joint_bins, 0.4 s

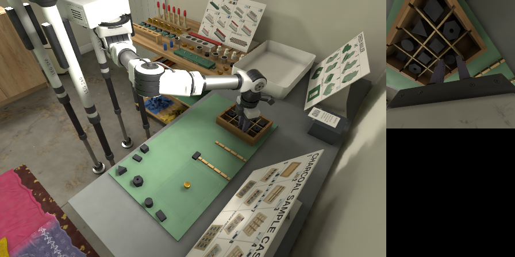R joints 31 97 -100 85 -82 81 2, 807 105 858, 0 0 -100, 77 -64 0, 28. Torso joints 611. Base. Camera 995 -563 1526, -38 58 -72, 82 56 2

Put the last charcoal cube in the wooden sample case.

158 140 140 161 136 134 114 65 128 128 128 128
